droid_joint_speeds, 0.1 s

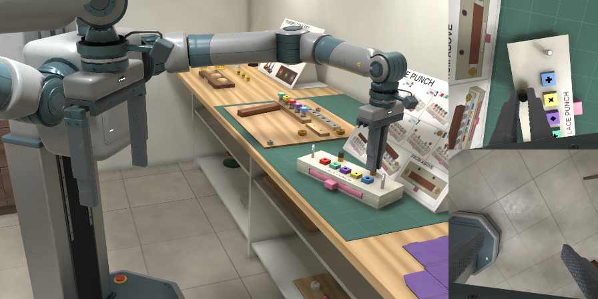R joints -1 116 21 119 -58 92 -145, 400 -451 1072, 0 0 -100, 0 -100 0, 128. L joints 95 25 -95 66 -85 89 7, 751 194 869, 0 0 -100, -55 -84 0, 14. Torso joints 586. Base. Camera 774 -987 1382, -32 86 -39, 94 35 0

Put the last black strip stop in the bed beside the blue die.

[0.01, -0.01, 0.00, 0.01, 0.00, 0.00, 0.00, 0.00, 0.00, 0.00, 0.00, -0.01, 0.01, 0.01, -0.01, 0.80, 0.001, 0.000, 0.000, 0.00]
